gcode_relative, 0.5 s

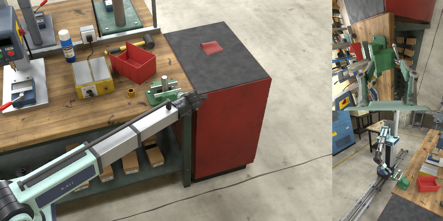R 784 468 130, 0 73 -69, 0 -69 -73, 65. Base. Camera 389 -721 1315, 19 69 -70, 95 -30 -4

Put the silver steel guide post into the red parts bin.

G91 G1 X-16.9 Y41.8 Z57.2 A-20.4 B0.0 C-0.1 S64.9
